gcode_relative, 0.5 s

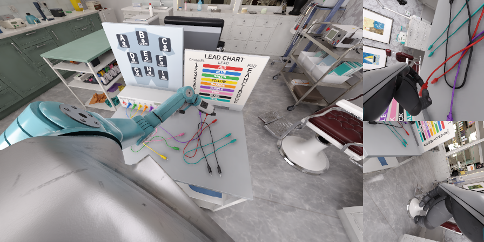R 429 -339 179, 24 -34 -91, 82 57 0, 24, tips 15 27 124, 21 66 125, 4 66 125. L 594 284 64, 50 8 -86, -28 96 -8, 1, tips 18 -34 106, 18 -58 108, 7 -44 63. Base. Head 43 50. Camera 110 53 601, 47 44 -76, 68 -73 0

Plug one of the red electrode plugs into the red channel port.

T2 G91 G1 X-67.5 Y-12.7 Z49.1 A-10.3 B2.0 C0.1 S0.0
T2 M100 (thumb) 1.0 -6.8 -3.6
T2 M100 (index) 1.3 5.6 -4.6
T2 M100 (middle) 0.0 -0.9 -0.2
